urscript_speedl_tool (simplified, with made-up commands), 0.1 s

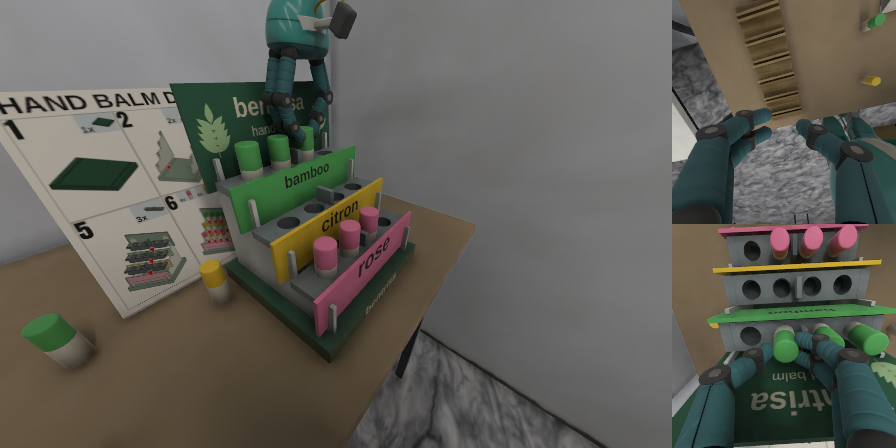R -48 65 364, -2 100 -2, -62 -3 -78, 20, tips 0 -19 145, 12 19 146, -12 18 147. L -427 -50 -148, -1 100 -1, 85 1 52, 26, tips 0 22 145, 12 -21 146, -12 -21 147. Base. Head -30 33. Camera 291, 0 55 84, 100 0 0

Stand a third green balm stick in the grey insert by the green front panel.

right: speedl(in_tool([0.002, 0.003, 0.005, 0.00, 0.00, 0.00]), a=5)
right: rq_move(245)
right: set_thumb([0.000, 0.000, 0.000])
right: set_index([0.000, 0.000, 0.000])
right: set_middle([0.000, 0.000, 0.000])
left: speedl(in_tool([0.000, 0.000, 0.000, 0.00, 0.00, 0.00]), a=5)
left: rq_move(202)
left: set_thumb([0.000, 0.000, 0.000])
left: set_index([0.000, 0.000, 0.000])
left: set_middle([0.000, 0.000, 0.000])
set_base([0.000, 0.000, 0.00])
set_head([0.00, 0.00])
